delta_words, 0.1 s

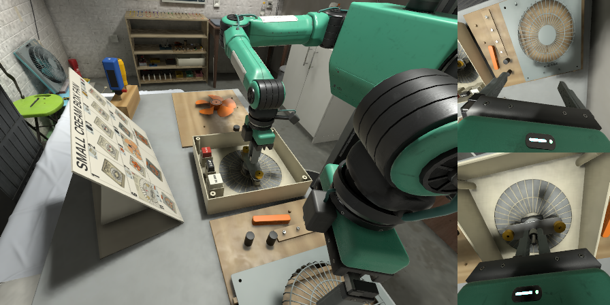R 111 436 476, 0 100 -1, 27 -1 -96, 16. L 148 287 122, 1 100 -1, -14 -1 -99, 110. Base. Camera 1302, 5 66 75, 100 -8 0

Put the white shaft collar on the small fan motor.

R down 6 away 1 close 16 L right 0 tipaway 0 B500500500
